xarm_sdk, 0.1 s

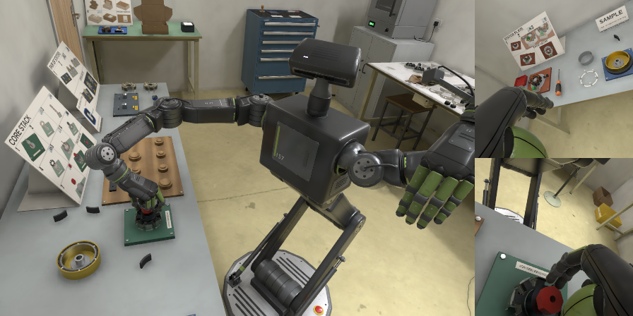R 499 -214 68, 0 0 -100, -77 64 0, 41, tips 15 19 124, 23 74 125, 7 75 126, -10 41 66, -21 39 60. L 282 404 438, 0 0 -100, -100 0 0, 96, tips 15 12 123, 21 -106 124, 4 -106 125, -13 -107 122, -28 -104 102. Base. Camera 804 495 774, -57 -60 -56, -76 65 7
right.set_servo_cartesian([499.4, -213.7, 68.4, 179.8, -0.2, -129.9])
right.set_gripper_position(363)
right.move_thumb(14.7, 18.7, 124.4)
right.move_index(23.3, 74.4, 125.2)
right.move_middle(6.7, 75.0, 125.6)
right.move_ring(-9.7, 40.6, 65.8)
right.move_little(-21.2, 39.1, 59.7)
left.set_servo_cartesian([282.1, 403.8, 437.7, 180.0, 0.0, -90.0])
left.set_gripper_position(850)
left.move_thumb(15.0, 12.0, 123.1)
left.move_index(21.1, -105.6, 124.2)
left.move_middle(4.0, -106.2, 125.3)
left.move_ring(-12.6, -106.9, 121.5)
left.move_little(-28.2, -104.4, 102.2)
base.move(0.0, 0.0, 0.0)

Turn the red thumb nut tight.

right.set_servo_cartesian([499.5, -213.5, 68.5, 179.8, -0.3, -130.4])
right.set_gripper_position(240)
right.move_thumb(14.7, 30.8, 124.4)
right.move_index(23.3, 63.4, 125.2)
right.move_middle(6.7, 62.0, 125.6)
right.move_little(-21.0, 39.1, 59.8)
left.set_servo_cartesian([282.2, 404.1, 437.6, 180.0, 0.0, -90.0])
base.move(0.0, 0.1, 0.0)
